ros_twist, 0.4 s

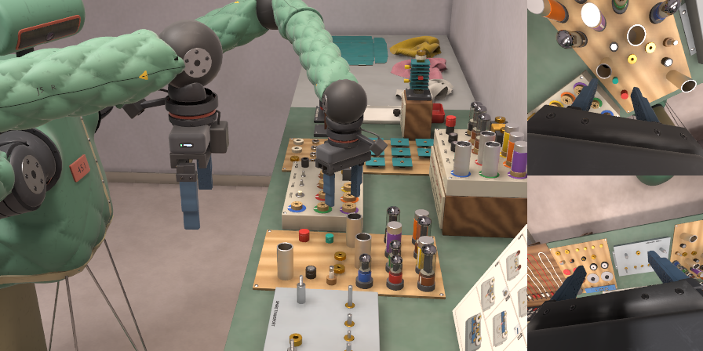R 508 -539 347, 0 0 -100, 0 100 0, 110. L 725 -81 125, 0 1 -100, -77 -63 -1, 60. Base. Camera 676 -1408 793, -8 90 -42, 100 7 -3

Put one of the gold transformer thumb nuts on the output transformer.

right_twist: {linear: {x: 0.000, y: -0.001, z: 0.000}, angular: {x: 0.00, y: 0.00, z: 0.00}}
right_gripper: {position: 0.110}
left_twist: {linear: {x: -0.010, y: -0.107, z: -0.064}, angular: {x: 0.00, y: 0.00, z: 0.26}}
left_gripper: {position: 0.060}
cmd_vel: {linear: {x: 0.000, y: 0.001}, angular: {z: 0.002}}
